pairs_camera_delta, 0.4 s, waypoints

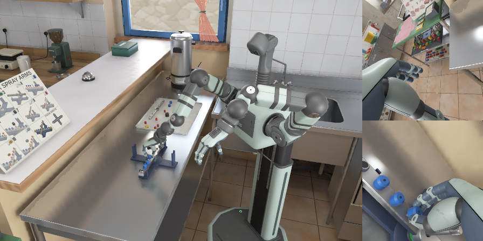R -162 183 1575, 0 87 49, -96 -14 26, 11, tips 12 27 105, 19 50 105, 6 51 105, -8 36 47. L 102 129 1106, 0 87 49, 90 -21 38, 81, tips 13 10 103, 18 -89 104, 3 -89 105, -11 -90 102. Base. Camera 1005, 0 -87 -49

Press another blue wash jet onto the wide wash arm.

R: position x=+0 y=+10 z=+5 rotation rx=-0.2 ry=-0.3 rz=+0.7 grip=-11 thumb thumb_x=+3 thumb_y=+27 thumb_z=-12 index index_x=-2 index_y=-14 index_z=-6 middle middle_x=-1 middle_y=-13 middle_z=-6 ring ring_x=+0 ring_y=-1 ring_z=+1 | L: position x=+0 y=+0 z=+0 rotation rx=-0.1 ry=+0.0 rz=+0.0 | base forward=+0 left=+0 turn_left=+0.0
